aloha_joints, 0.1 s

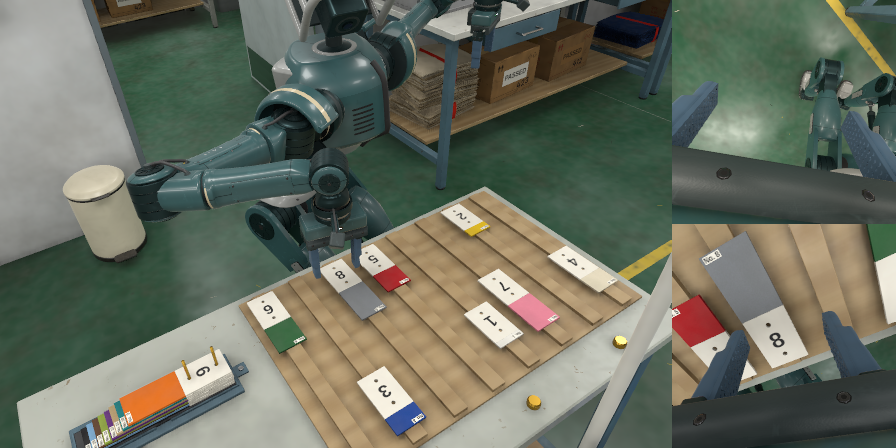R joints 78 109 -66 136 -78 97 -109, 238 -403 892, 0 -1 -100, -67 -74 1, 66. L joints 171 83 -133 125 -61 115 -135, 273 359 1014, 0 1 -100, 1 -100 -1, 110. Torso joints 262. Base. Camera 609 -1002 1570, -40 66 -63, 88 48 -6
[2.977, 1.453, -2.322, 2.185, -1.069, 2.013, -2.348, 1.00, 1.369, 1.906, -1.144, 2.382, -1.360, 1.690, -1.900, 0.60, 0.262, 0.000, 0.000, 0.000]

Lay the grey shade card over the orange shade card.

[2.977, 1.453, -2.322, 2.185, -1.069, 2.013, -2.348, 1.00, 1.331, 1.849, -1.192, 2.430, -1.420, 1.615, -1.953, 0.60, 0.262, 0.000, 0.000, 0.000]
